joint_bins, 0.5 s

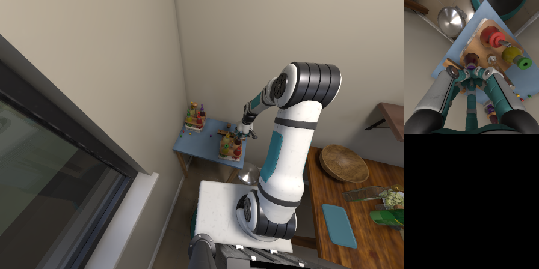R joints 2 35 114 1 32 -69, 540 -14 172, 0 0 -100, 40 92 0, 4, tips 0 -10 144, 9 -3 145, 6 8 144, -6 8 144, -10 -3 145. Torso joints 861. Base. Camera 14 194 945, 55 6 -83, 10 -99 0

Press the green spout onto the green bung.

128 120 130 128 134 128 42 128 123 130 136 126 130 132 134 130 124 134 130 122 126 130 128 128 128 128
